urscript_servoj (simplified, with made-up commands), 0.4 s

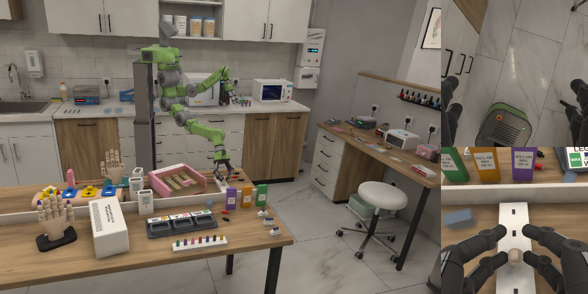R joints 48 1 55 35 -8 -63 144, 435 -718 70, 15 -68 -72, -98 -22 0, 17, tips 19 -16 147, 18 17 147, -18 17 147, -18 -16 147. L joints 12 -12 90 49 123 146 -132, 542 283 261, 27 2 -96, 45 -89 10, 126, tips 18 74 147, 18 -74 147, -18 -74 147, -18 74 147. Torso joints 745. Base. Camera 299 -2146 836, 7 92 -38, 100 -5 5
right: servoj([0.8391, 0.0249, 0.9592, 0.6110, -0.1349, -1.0991, 2.5204])
right: rq_move(220)
right: set_thumb([0.019, -0.016, 0.147])
right: set_index([0.018, 0.017, 0.147])
right: set_middle([-0.018, 0.017, 0.147])
right: set_ring([-0.018, -0.016, 0.147])
left: servoj([0.2026, -0.2157, 1.5787, 0.8589, 2.1545, 2.5484, -2.3002])
left: rq_move(0)
left: set_thumb([0.018, 0.074, 0.147])
left: set_index([0.018, -0.074, 0.147])
left: set_middle([-0.018, -0.074, 0.147])
left: set_ring([-0.018, 0.074, 0.147])
set_torso([0.745])
set_base([0.000, 0.000, 0.0000])

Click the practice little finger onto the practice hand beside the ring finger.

right: rq_move(250)
right: set_thumb([0.019, -0.010, 0.144])
right: set_index([0.018, 0.007, 0.143])
right: set_middle([-0.018, 0.006, 0.143])
right: set_ring([-0.018, -0.006, 0.143])
set_base([0.000, 0.000, 0.0002])
